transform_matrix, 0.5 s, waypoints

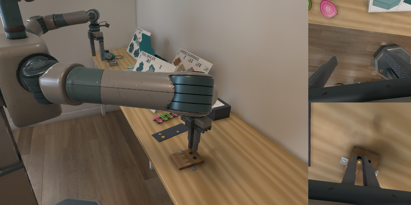R 548 -419 46, 0 0 -100, -3 -100 0, 16. L 539 459 255, 0 0 -100, 0 -100 0, 128. Base. Camera -47 -918 665, 54 70 -46, 79 -61 0
right matrix: 1.000 -0.029 -0.003 0.548 -0.029 -1.000 0.001 -0.419 -0.003 -0.001 -1.000 0.046; gripper: 0.016
left matrix: 1.000 0.000 -0.002 0.539 0.000 -1.000 -0.002 0.459 -0.002 0.002 -1.000 0.255; gripper: 0.128
base: 0.000 0.000 0.000

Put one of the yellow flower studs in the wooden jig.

right matrix: 1.000 -0.029 -0.006 0.547 -0.029 -1.000 -0.004 -0.418 -0.006 0.004 -1.000 0.027; gripper: 0.014
left matrix: 1.000 0.000 -0.001 0.539 0.000 -1.000 -0.001 0.459 -0.001 0.001 -1.000 0.255
